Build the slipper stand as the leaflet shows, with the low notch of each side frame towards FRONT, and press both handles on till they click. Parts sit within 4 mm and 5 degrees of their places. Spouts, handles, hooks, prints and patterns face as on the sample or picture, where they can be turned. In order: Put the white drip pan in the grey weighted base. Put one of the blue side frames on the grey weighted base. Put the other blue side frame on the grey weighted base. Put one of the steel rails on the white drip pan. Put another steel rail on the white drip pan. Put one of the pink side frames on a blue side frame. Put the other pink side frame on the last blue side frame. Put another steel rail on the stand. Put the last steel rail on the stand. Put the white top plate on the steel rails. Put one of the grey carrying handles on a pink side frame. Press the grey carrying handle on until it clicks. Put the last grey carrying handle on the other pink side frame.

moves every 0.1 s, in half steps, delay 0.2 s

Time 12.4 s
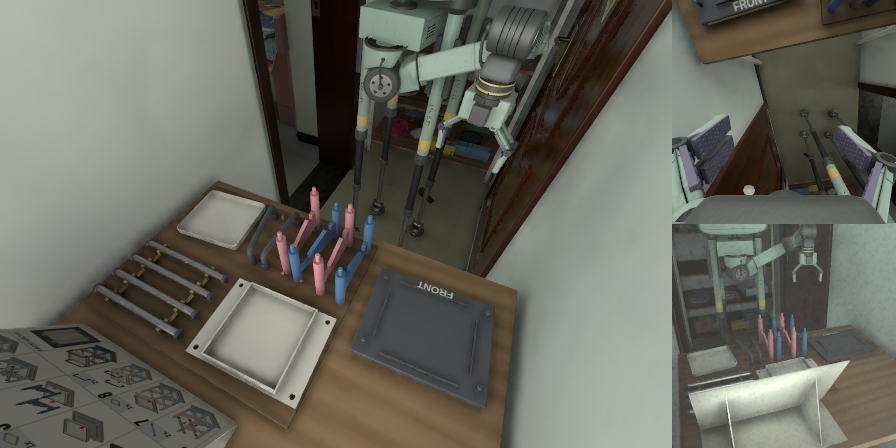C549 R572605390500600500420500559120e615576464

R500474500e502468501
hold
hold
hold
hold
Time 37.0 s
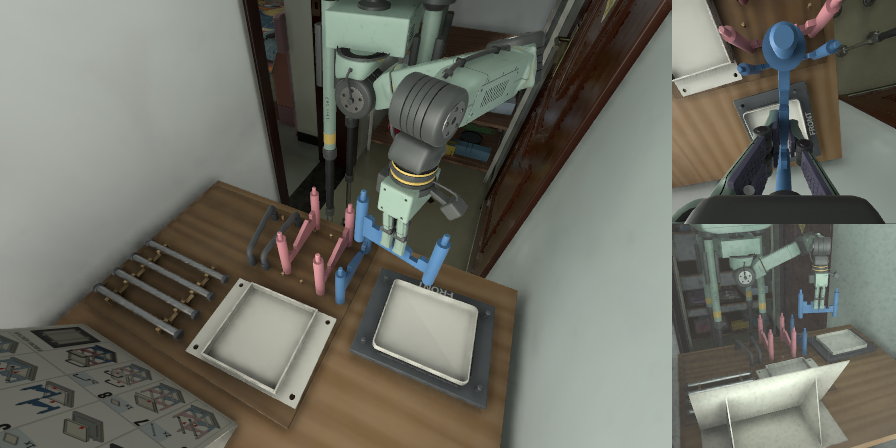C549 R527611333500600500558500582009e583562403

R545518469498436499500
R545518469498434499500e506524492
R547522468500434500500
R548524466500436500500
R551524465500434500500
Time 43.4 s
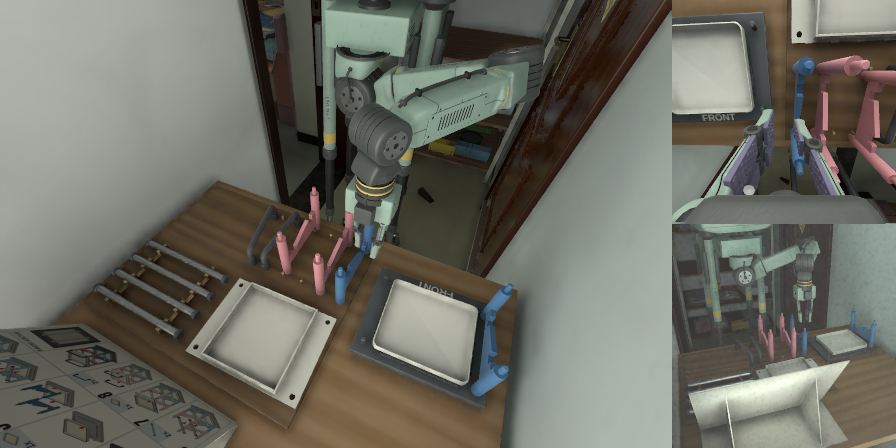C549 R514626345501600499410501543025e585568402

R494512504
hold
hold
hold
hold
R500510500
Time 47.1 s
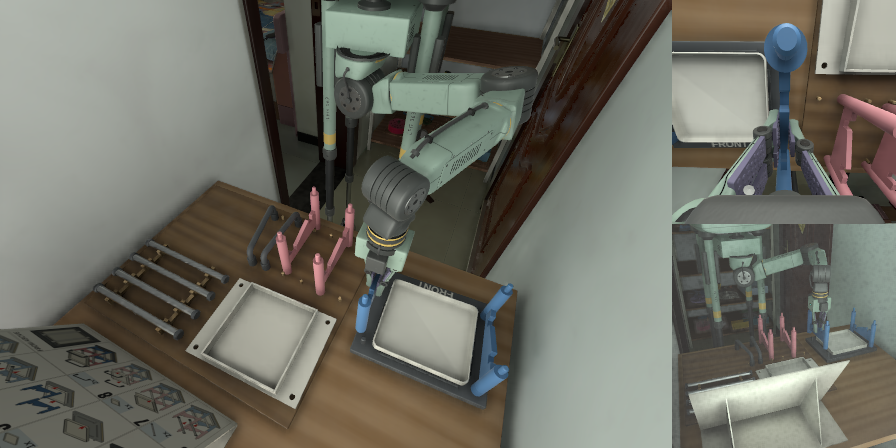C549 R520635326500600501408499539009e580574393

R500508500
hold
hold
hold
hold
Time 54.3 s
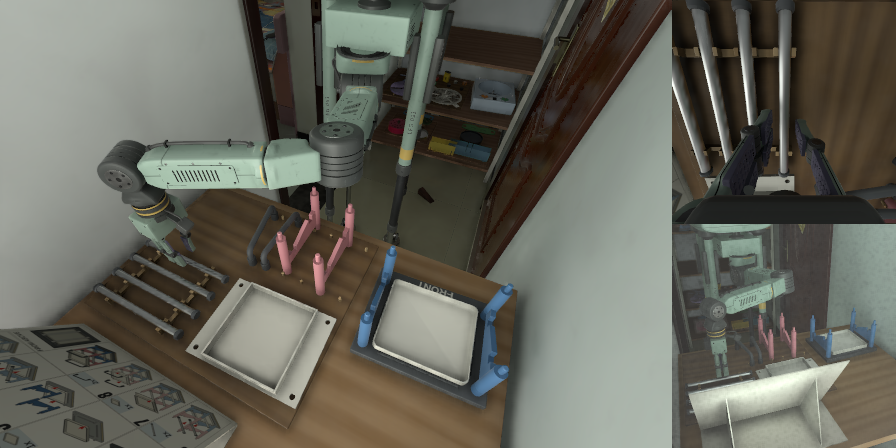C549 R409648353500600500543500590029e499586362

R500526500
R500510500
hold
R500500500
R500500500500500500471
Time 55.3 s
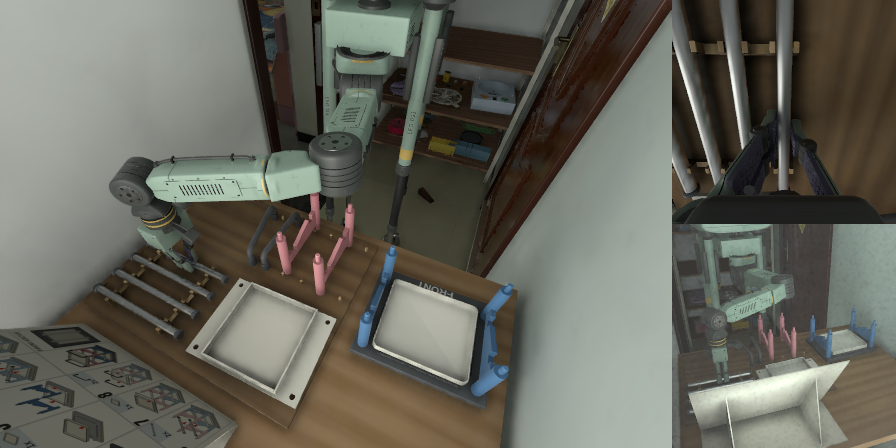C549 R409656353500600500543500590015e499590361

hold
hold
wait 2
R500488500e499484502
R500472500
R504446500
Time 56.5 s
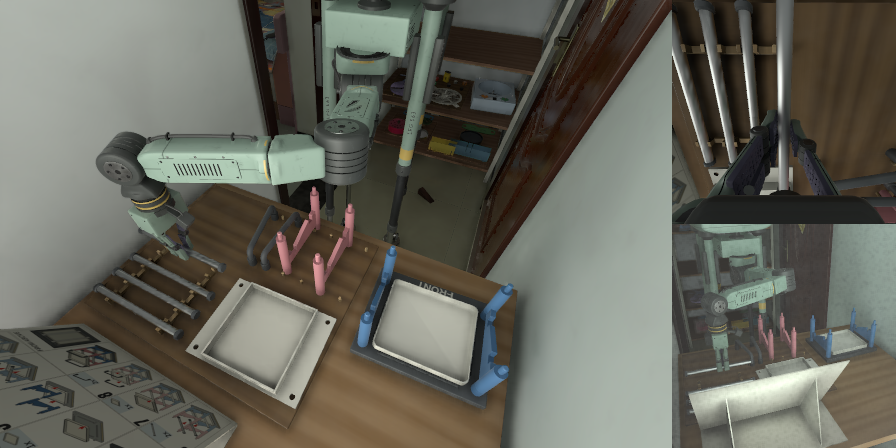C549 R413641353500600500543500590014e503582362

R594446478501498498500e589476506
R599458476e587480510
R601468477e589488513
R603472478e591490519
R606474475500498500500e591494523
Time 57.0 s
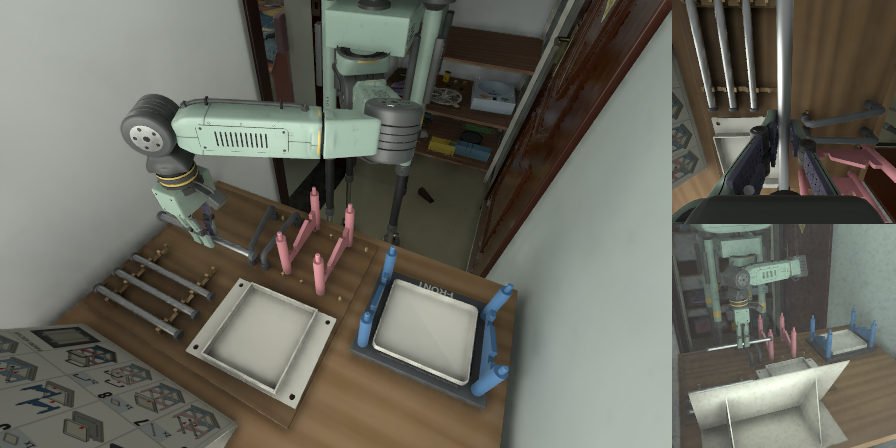C549 R435624348500600499542501591014e524573363

R604480476e586500525
R608484476e586502529
R606488477e580502533
R606490475501498498500e576504536
R606490475e571506538
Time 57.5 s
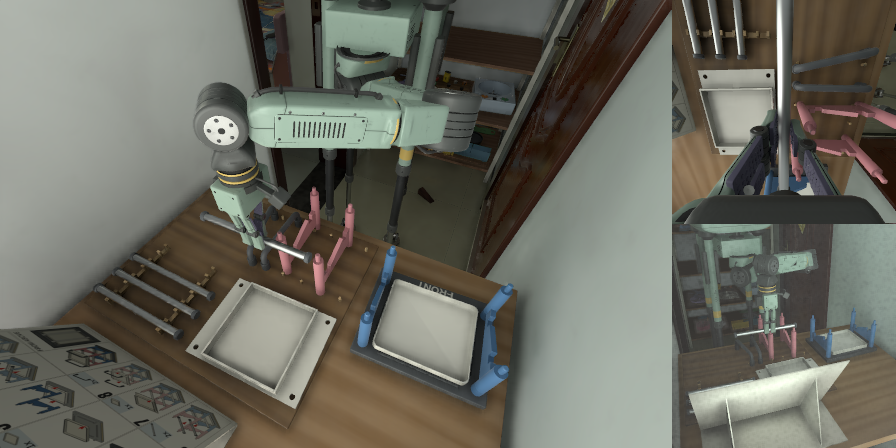C549 R464618342499600499542501591014e549572370

R604492476e567506540
R606496477501498498500e564510541
R606498477e559508543
R606500475500498500500e556486553
R606502477e551482555
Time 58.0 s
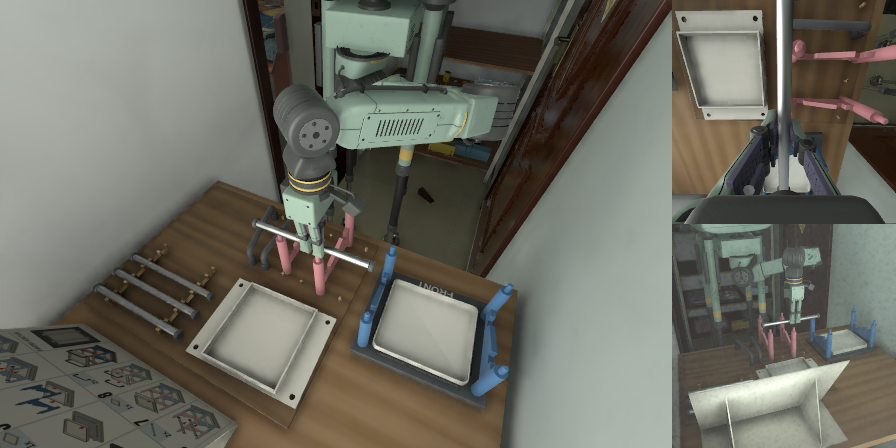C549 R493615335500600500540500591014e568574381

R606504477e546498547
R609512474e542514541
R604518476501498498500e535518533
R603524478e533522532
R598532478e530524530
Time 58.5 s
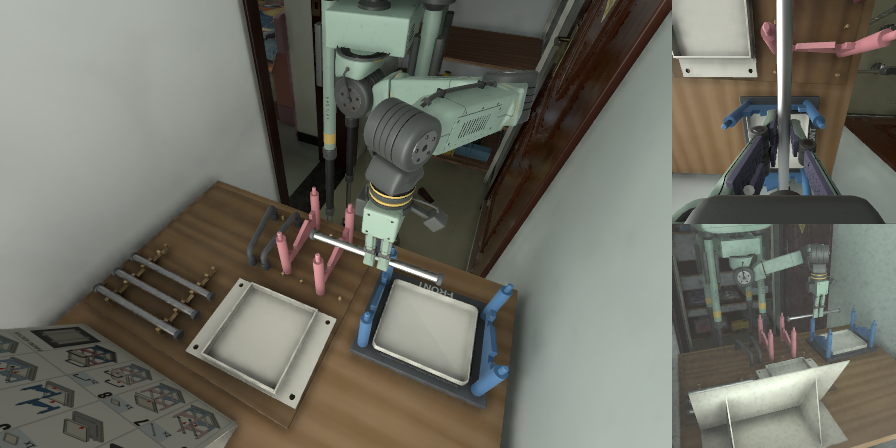C549 R522617329499600500540500592014e582574394

R594548478e527530527
R581560480e524534523
R560570487e519538516
R538574492e514538512
R518558496e507530504
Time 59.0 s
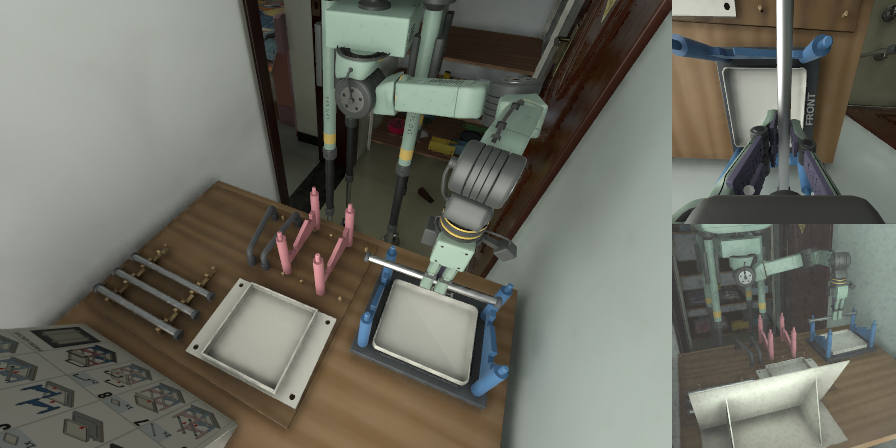C549 R547628323500600501539499592014e589582401

R504538497e504518502
R500518500
R499508502
hold
R498500499
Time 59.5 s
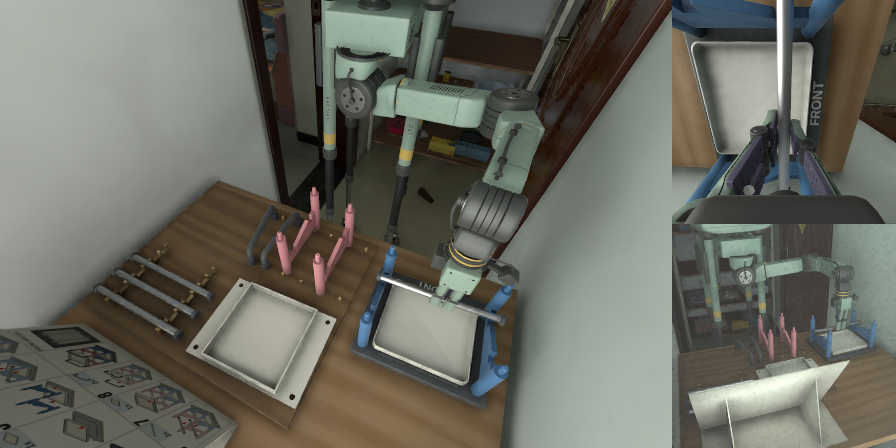C549 R553641322500600500539500592014e591589403

hold
hold
hold
R500502500
R500504500500498500500
R500508500
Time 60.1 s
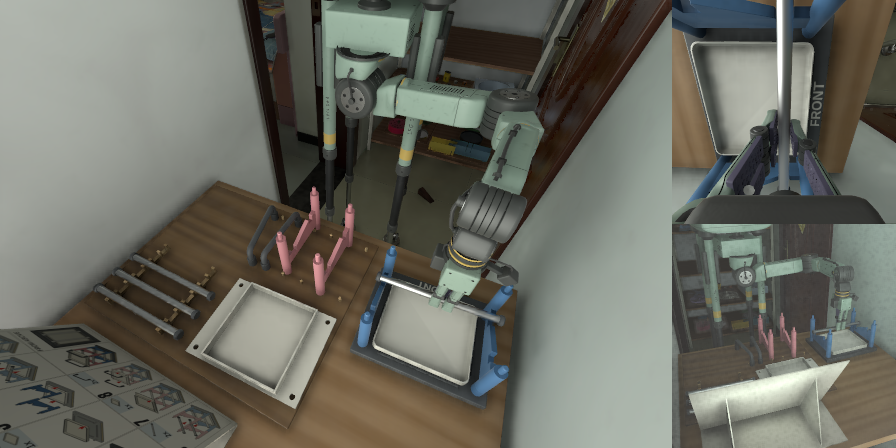C549 R553641322500600500539500592014e591589403

R500510500
R500510500
R500510500
R500512500
R500512500
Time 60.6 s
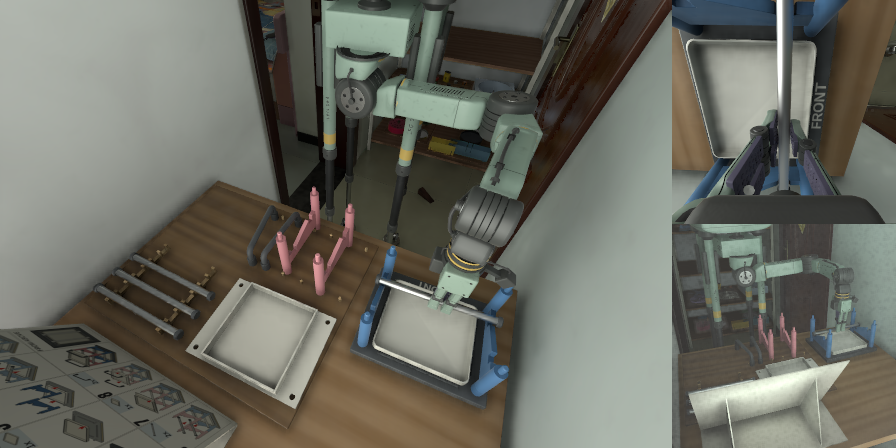C549 R553644322500600500538500592014e592590403

R500512500
R500510500
R500508500
hold
hold
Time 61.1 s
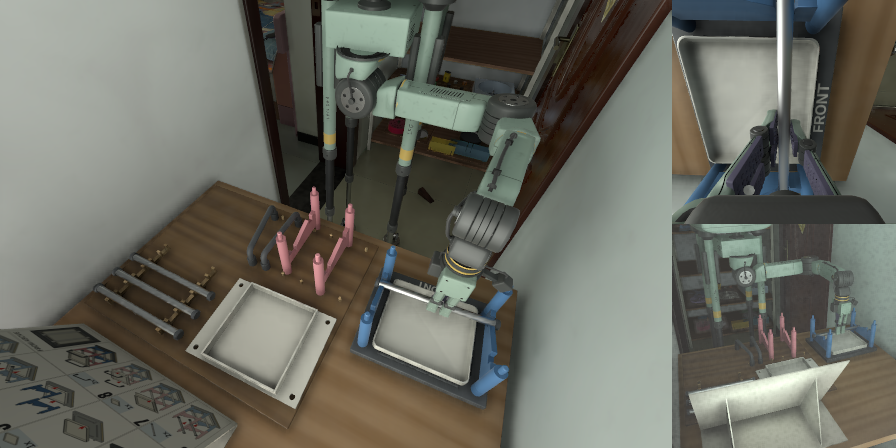C549 R553647322500600500538500592014e592592403

R500504500500500500513
hold
hold
hold
hold
hold
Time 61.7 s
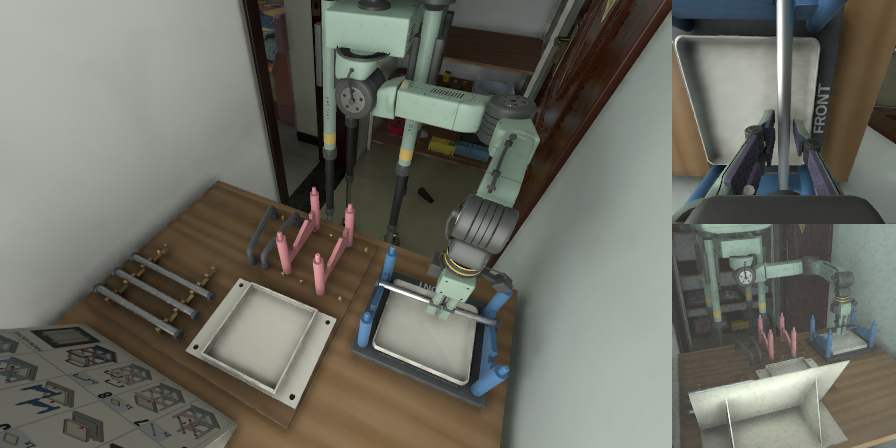C549 R553647322500600500538500592027e592592403

R498492499
R500478500
R496456500e496474498
R486432502e493460496
R464420504e486456488
R435422510e478458478
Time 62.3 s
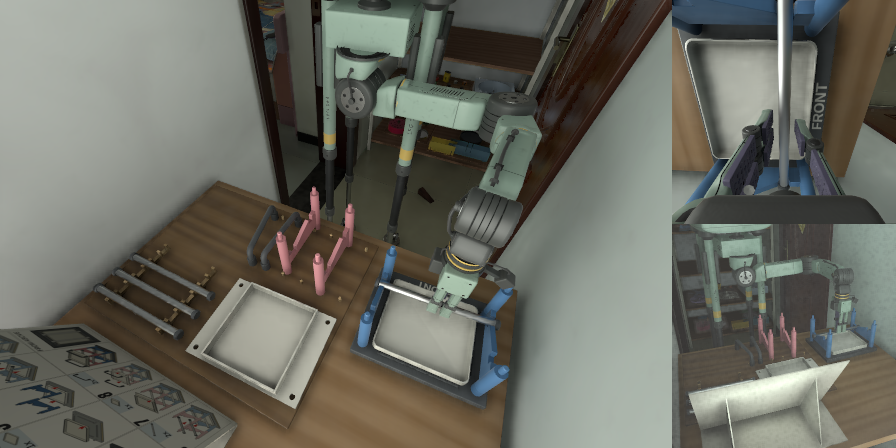C549 R552642322500600500538500592028e591590403

R411436513e472464470
R396448515500502500500e468468466
R394464514e463474462
R389472516e457478456
R386480517e452480453
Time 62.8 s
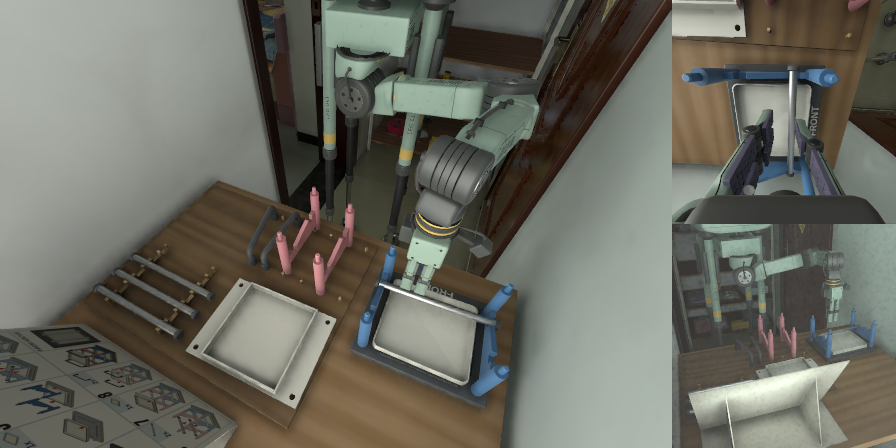C549 R534624324500600500539500592027e585579397

R385486516e449482454
R385490516501502503500e443482454
R386492517e440486454
R385496516500502500500e434488454
R385498516500502500500e429492454
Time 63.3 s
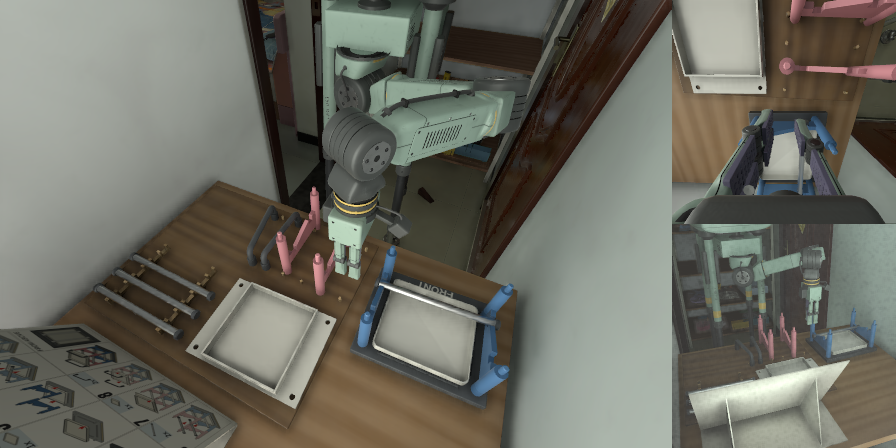C549 R504618329500600500539500592027e572573385

R386500517e426494456
R386500517499502502500e421492461
R385502516e415490464
R385506516e411496467
R385508516499502502500e408500470
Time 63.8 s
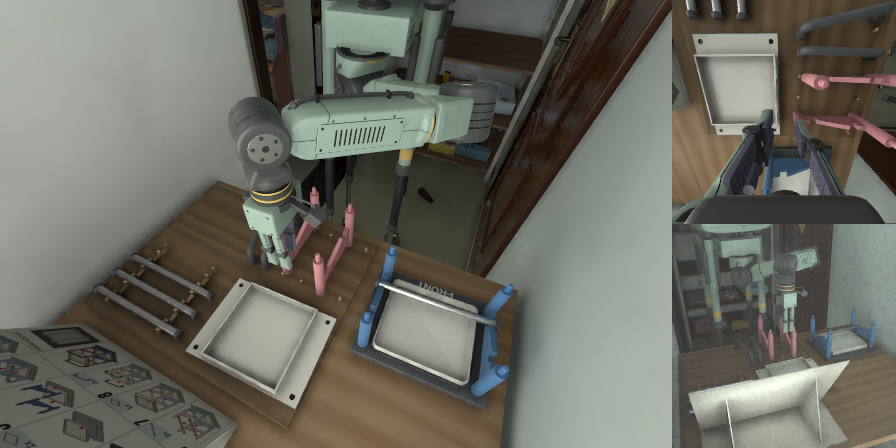C549 R473618333500600500541500591027e552571372

R387512515e406506473
R389514516e405506479
R389518516500502500500e403510485
R389524516e400512490
R392532515e403516496
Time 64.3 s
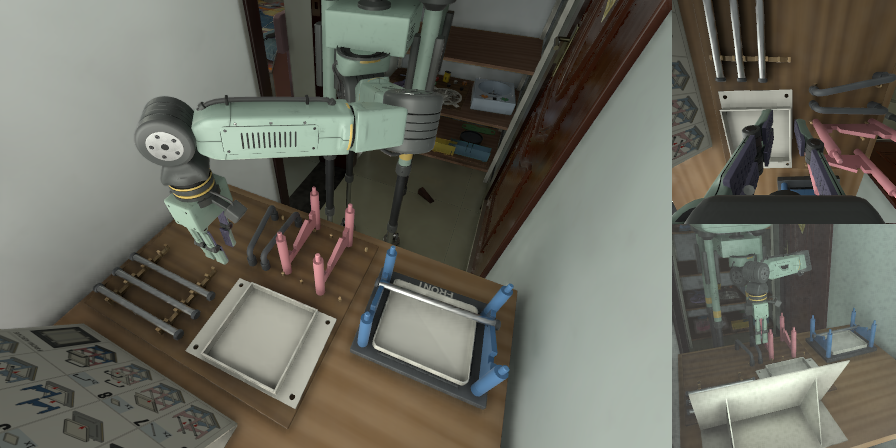C549 R439621338500600500542500591028e521571364

R394544514e406524500
R402556513499502502500e411532503
R419568511e427538504
R443576507e450540502
R467572504e473536500
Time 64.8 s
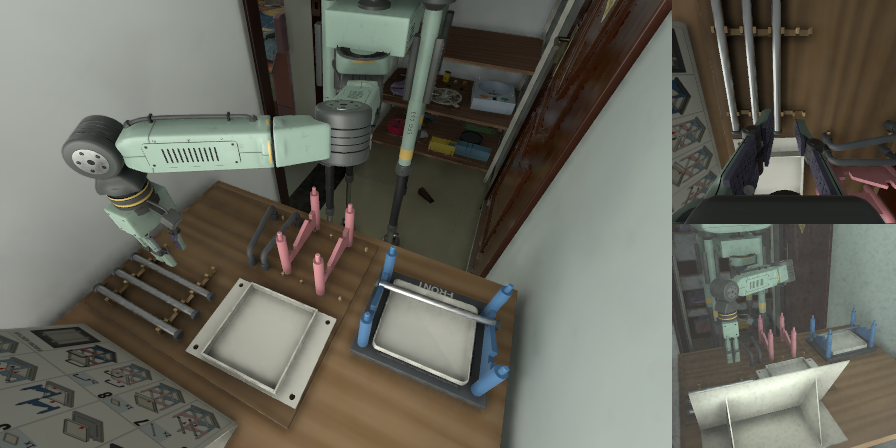C549 R410632342501600501543499590028e496578364

R487554500
R498528499
R500510500
hold
hold
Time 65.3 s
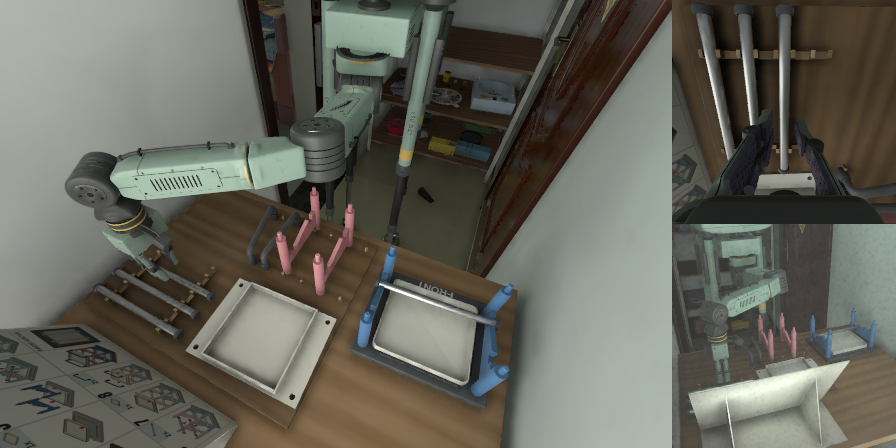C549 R404646342500600500543500590028e492584364

hold
hold
R500508500
R500520500
R502536501
R502544501
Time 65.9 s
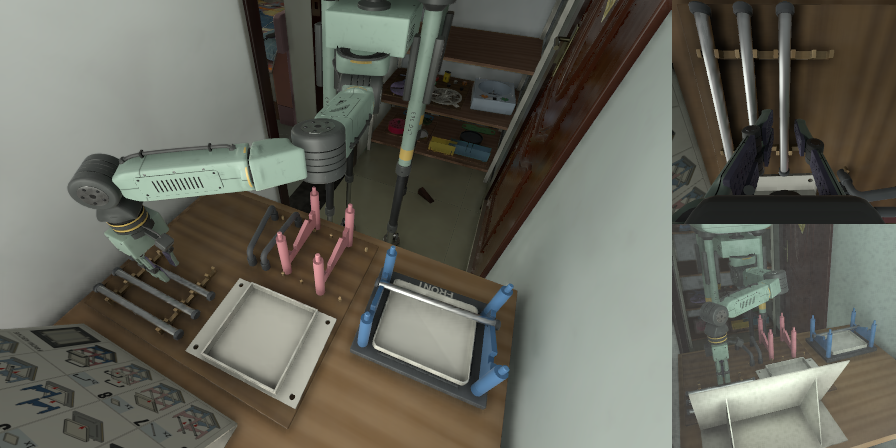C549 R404647342500600500543500590028e492585364

R500538500
R499526502
R500512500
R500504500
hold
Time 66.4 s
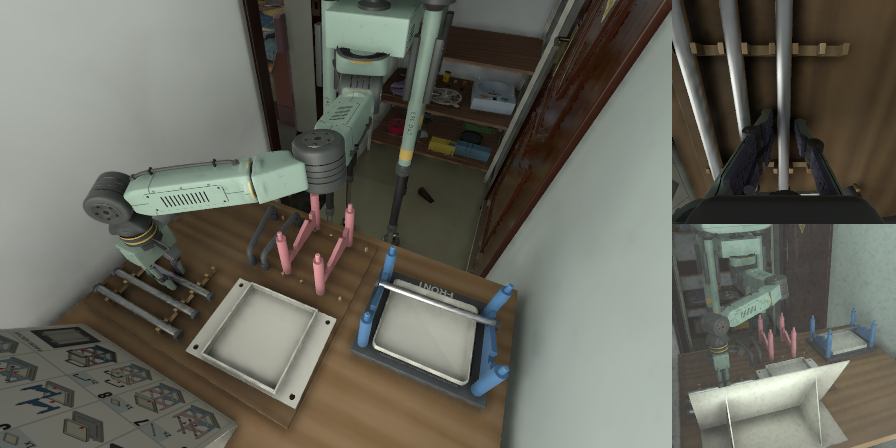C549 R404656343500600500543500590027e492590363

R500500500500500500473
hold
hold
hold
hold
hold
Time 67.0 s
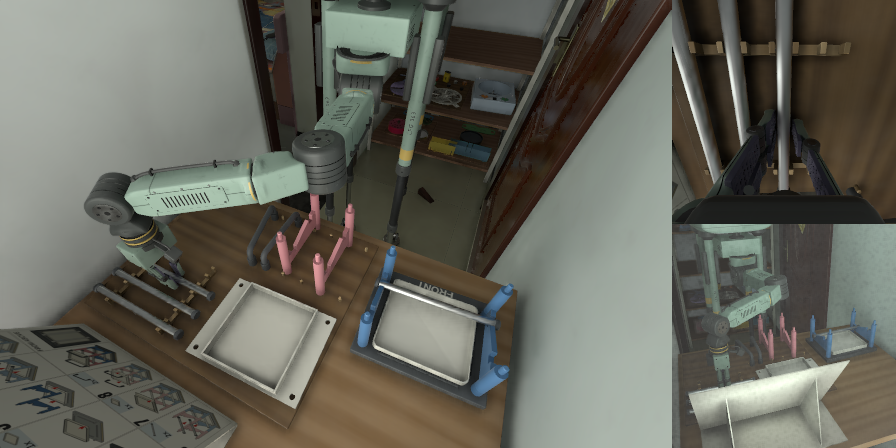C549 R404656343500600500543500590017e492590363

hold
hold
hold
hold
R500486500e497488501
R501470498e499478502
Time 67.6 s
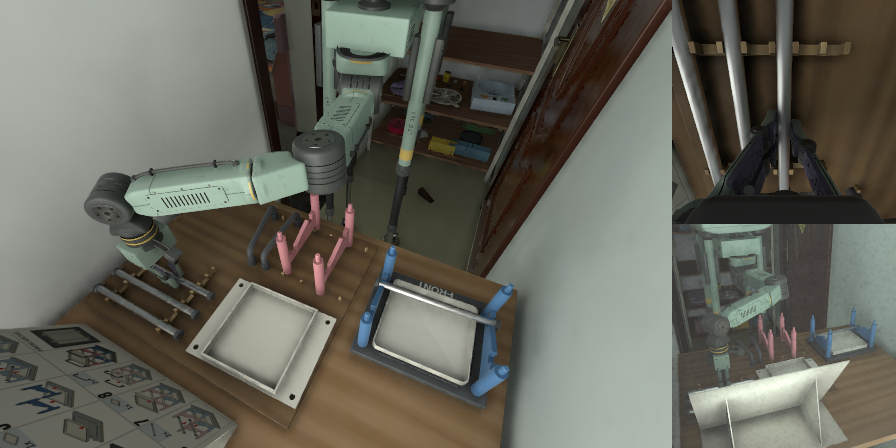C549 R404656343500600500543500590014e492590363

R511446496e511468501
R528430494e528464498
R555424485e554460496
R576430478e570462495
R589440473e582468496
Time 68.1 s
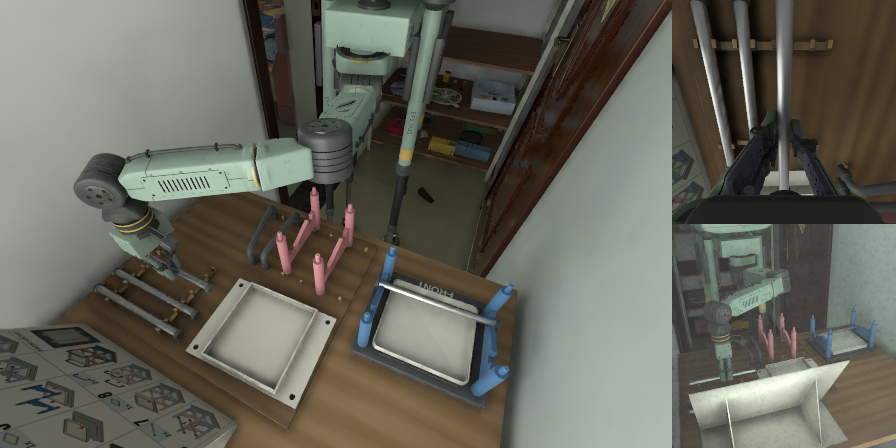C549 R408644342500600500543500590014e495584363

R597450472501498498500e588476499
R602458470e590480503
R602462470e588478508
R602468470e583480513
R603470469500498500500e582486514
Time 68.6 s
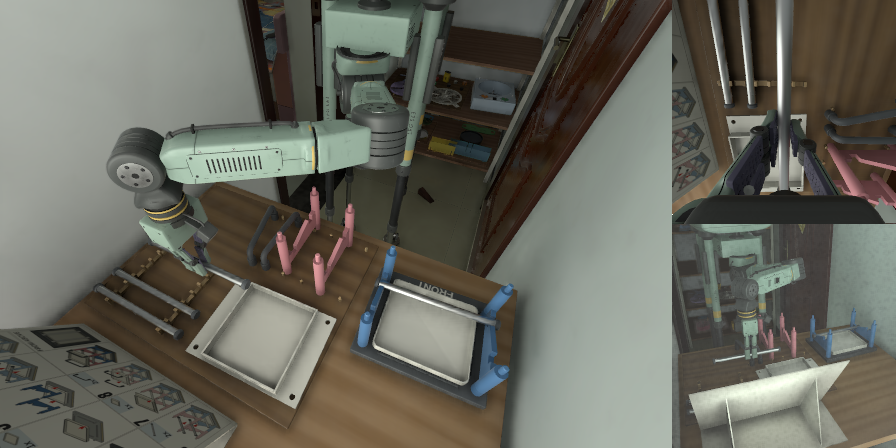C549 R433630334500600500542501591014e517576362

R605472470e582488519
R605476470e577492521
R606478468501498498500e573496523
R607478469e568496525
R607478469e566494529
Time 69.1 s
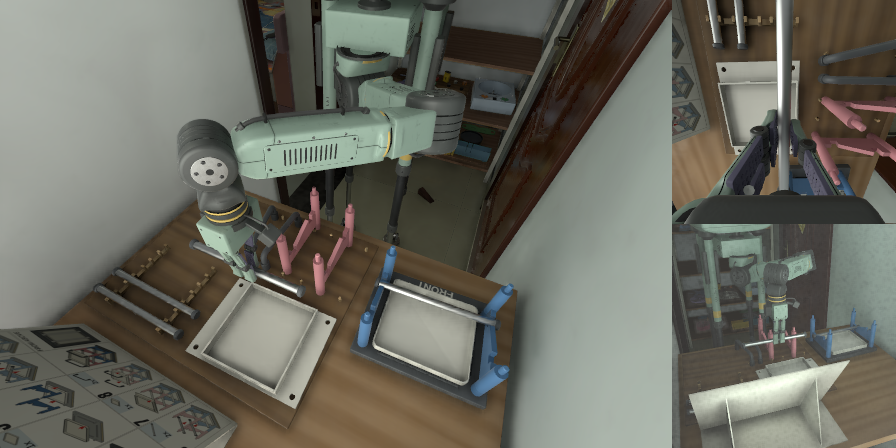C549 R464621325499600500541501591014e543572368

R604480471501498498500e559494530
R605482470e556498530
R608484467500498500500e555502530
R607488469e548502529
R609492470e546502530
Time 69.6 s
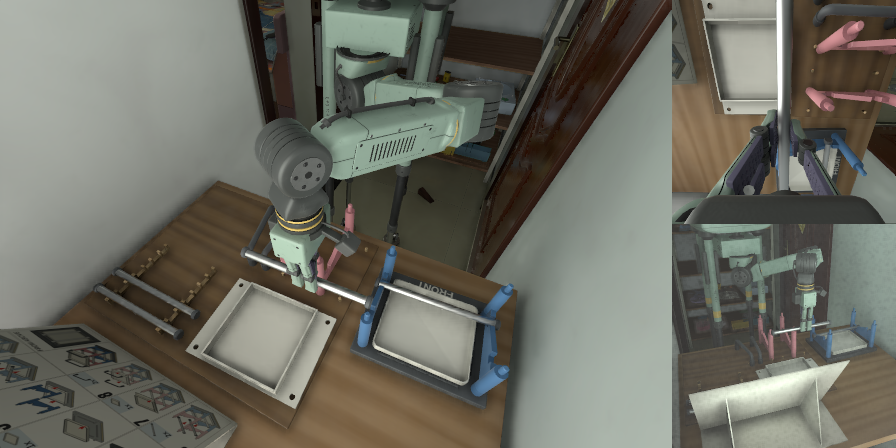C549 R493616317499600500540500592014e560571376

R605496470e538504526
R606498468501498498500e533506523
R607506469e531510522
R606516470e531514522
R602532470498498499500e530522517
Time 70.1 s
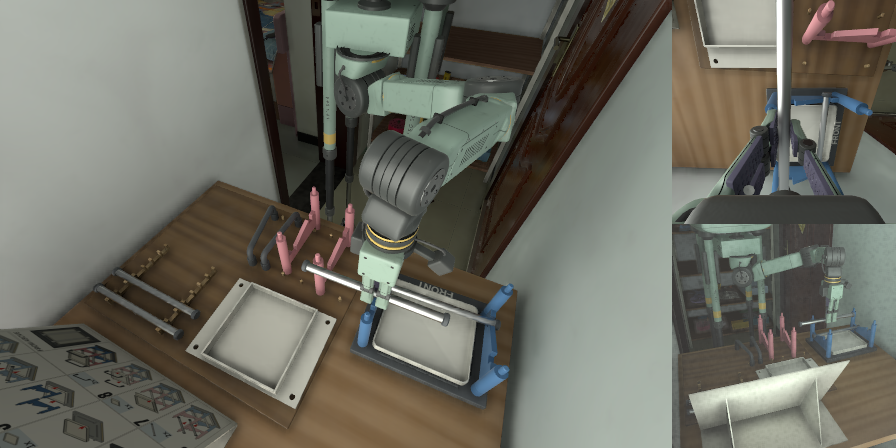C549 R522616309500600501539499592014e570573383

R592548472e525528513
R569564479e521534508
R545570487e517536506
R521558493e512528504
R505538498e506518501
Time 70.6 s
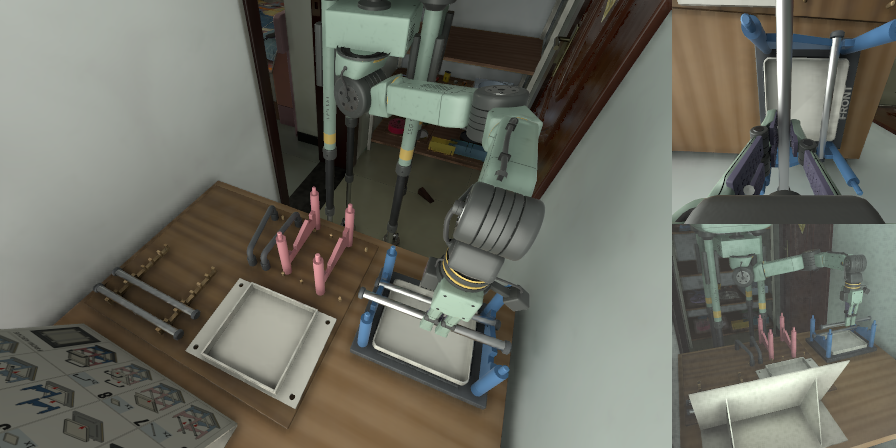C549 R543627303500600500538500592014e576579386

R500520500
hold
R500502500
hold
hold
